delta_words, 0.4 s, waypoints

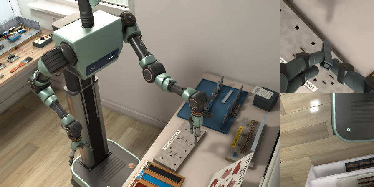R -413 1469 1208, 0 100 0, 66 0 75, 126, tips 0 -75 146, 12 74 147, -12 74 147. L 236 1212 1120, 0 100 1, 14 1 -99, 9, tips 0 10 145, 12 -12 144, -12 -19 146. Base. Camera 2139, -3 64 77, 100 4 0

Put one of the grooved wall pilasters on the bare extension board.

R right 0 tipaway 0 L left 1 away 1 tipaway 0 close 9t500496498i500505498m500500500 B482496422
